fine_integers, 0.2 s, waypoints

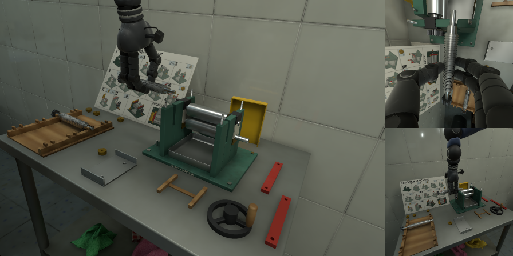R 747 -342 1011, 27 -15 -95, -83 47 -31, 20, tips 0 -21 176, 15 21 178, -15 21 178. Camera 60 -482 1193, 91 -1 -42, 3 -100 8
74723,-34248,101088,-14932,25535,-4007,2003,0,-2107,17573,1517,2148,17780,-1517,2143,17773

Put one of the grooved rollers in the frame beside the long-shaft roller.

69797,-43443,106322,-14479,24652,-5863,634,0,703,16186,1517,-330,16781,-1517,-247,16835
